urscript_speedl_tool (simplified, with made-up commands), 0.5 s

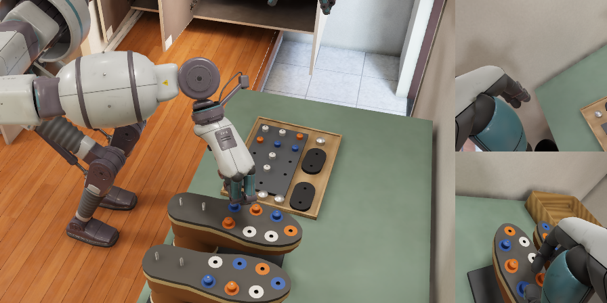R 14 847 769, 2 100 -1, 43 -1 -90, 10, tips 24 37 134, 26 79 135, 9 55 92. L 186 706 1304, 0 100 0, -97 0 26, 119, tips 22 14 152, 30 -130 154, 6 -130 154. Base. Camera 1052, 0 69 73, 100 0 0

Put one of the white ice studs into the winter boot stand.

right: speedl(in_tool([0.163, -0.170, 0.037, 0.01, 0.00, 0.00]), a=5)
right: rq_move(234)
right: set_thumb([0.000, 0.000, 0.000])
right: set_index([0.000, 0.000, 0.000])
right: set_middle([0.000, 0.000, 0.000])
left: speedl(in_tool([0.000, 0.000, 0.000, 0.00, 0.00, 0.00]), a=5)
left: rq_move(0)
left: set_thumb([0.000, 0.000, 0.000])
left: set_index([0.000, 0.000, 0.000])
left: set_middle([0.000, 0.000, 0.000])
set_base([0.000, 0.000, 0.000])
